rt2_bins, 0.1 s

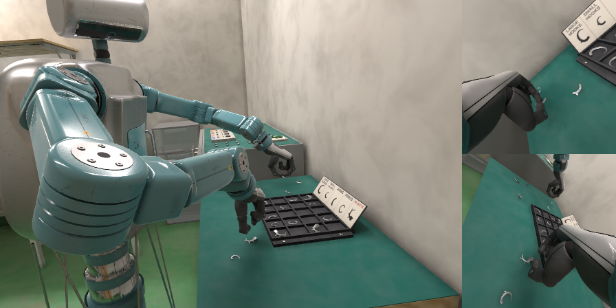R 419 -171 36, 0 0 -100, 61 79 0, 7, tips 18 31 107, 18 63 108, 7 43 74. L 599 194 30, 0 0 -100, -100 -5 0, 0, tips 18 -38 106, 20 -52 108, 7 -44 65. Base. Camera 338 -770 372, 7 97 -23, 99 -9 -8

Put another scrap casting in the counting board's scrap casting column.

0 127 129 124 128 128 128 237 128 128 128 128 128 128 128 128 128 127 117 129 128 128 128 255 128 128 128 128 128 128 128 128 128 128 128 128
